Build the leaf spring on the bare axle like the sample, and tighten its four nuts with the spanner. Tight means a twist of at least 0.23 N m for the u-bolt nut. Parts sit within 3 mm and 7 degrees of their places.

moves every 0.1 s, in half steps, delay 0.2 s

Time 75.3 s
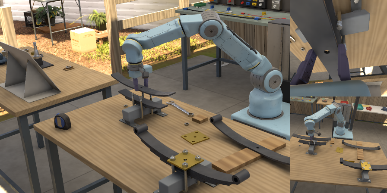C522 R478670693501600500423501436044e557600690

hold
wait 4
R501506498
R501520496500500500500
R501530496
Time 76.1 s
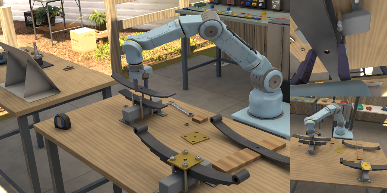C522 R478670693501600500423501436044e557600690

R502532500
R502528501
R502522501
R502514501
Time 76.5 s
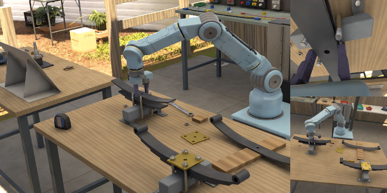C522 R478678692501600500423501436044e556602689

R500510500500500498500
hold
hold
R500494500
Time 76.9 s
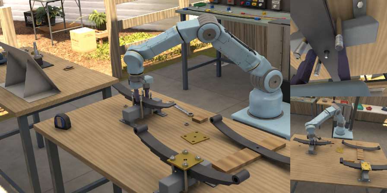C522 R478681692501600500423500436044e555603689

hold
hold
hold
R500500500500500500510
R500500500500500500508
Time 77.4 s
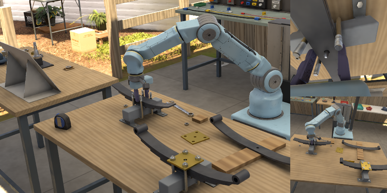C522 R478681692501600500423500436044e555603689

hold
hold
hold
R500484500
R498462499
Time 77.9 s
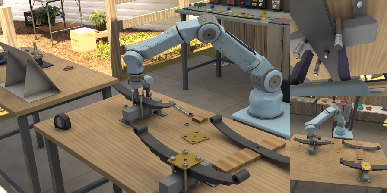C522 R478681692501600500423500436052e555603689

R498442499
R500434500500500500504
R509444494
R521466483
